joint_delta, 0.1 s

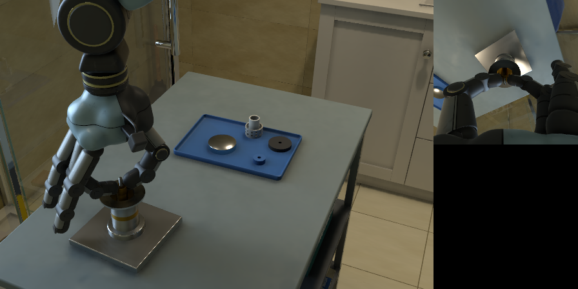R joints -11 48 15 90 -16 44 -29, 754 265 945, 0 0 -100, 48 88 0, 8, tips 0 -19 158, 30 99 175, 0 13 160, -30 99 175. Torso joints 577. Camera 289 726 1462, 44 -70 -57, -85 -53 0

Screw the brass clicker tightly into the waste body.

R457495436499563494704492t500517490i500500500m500474482r500500500
